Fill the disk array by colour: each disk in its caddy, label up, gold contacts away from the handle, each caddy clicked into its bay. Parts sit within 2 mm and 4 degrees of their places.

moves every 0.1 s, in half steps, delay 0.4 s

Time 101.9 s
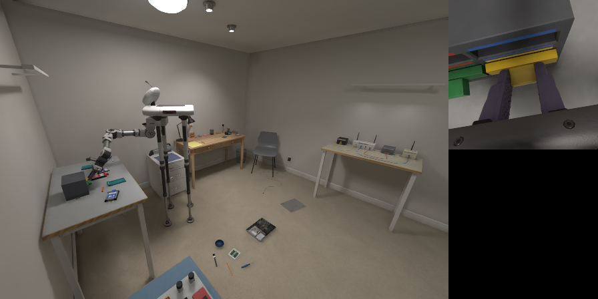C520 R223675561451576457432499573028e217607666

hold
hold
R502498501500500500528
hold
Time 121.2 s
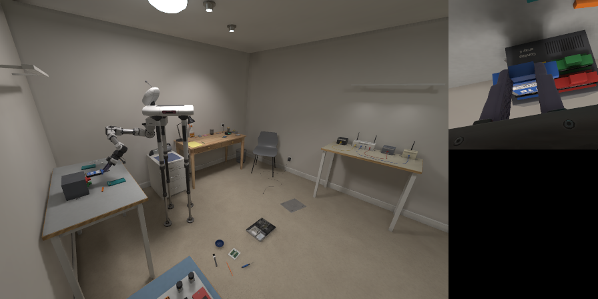C520 R244666579446570453567501426027e216600670

R454498458
R452498457
R454496461
R462496467
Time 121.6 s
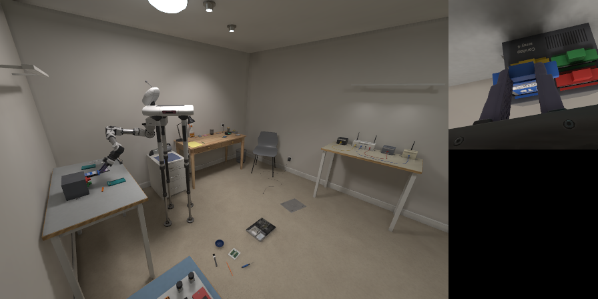C520 R239666574446570453567502426027e215600670

R470496474
R476498479
R481498482
R483496486
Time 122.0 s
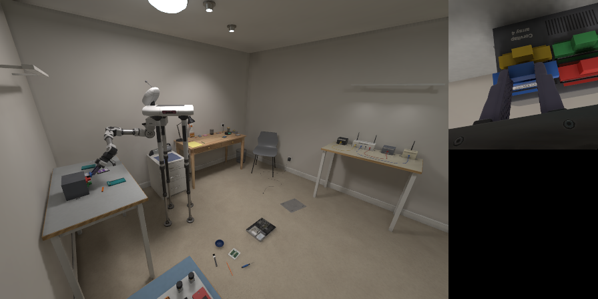C520 R228666565446570453567502426027e216601669

R480494484
R478494483
R481494485
R492496494
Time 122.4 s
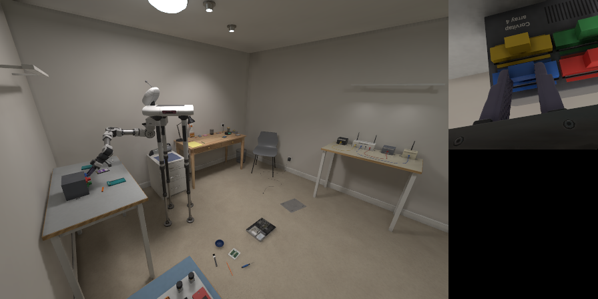C520 R224666561446570453567502426027e217602668

R502496504
R505496507
hold
hold
